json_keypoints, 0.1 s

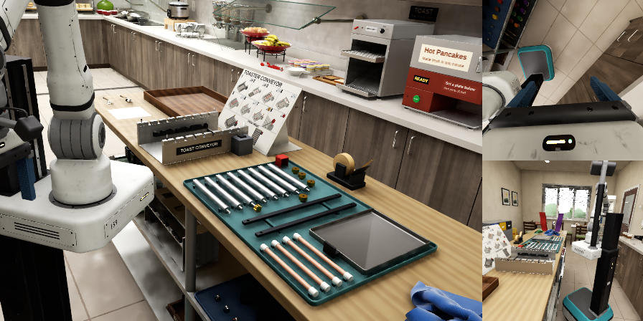R 207 -388 303, 0 0 -100, 0 -100 0, 110. Base. Camera 685 -812 635, -23 89 -39, 96 28 6
{"arm": {"points": [207.0, -388.2, 422.7, 207.0, -322.9, 302.9, 207.1, -452.9, 302.5]}, "base": [0.0, 0.0, 0.000]}

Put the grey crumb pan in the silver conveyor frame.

{"arm": {"points": [207.7, -387.6, 422.7, 207.7, -322.2, 302.9, 207.8, -452.2, 302.5]}, "base": [-0.1, -0.3, 0.085]}
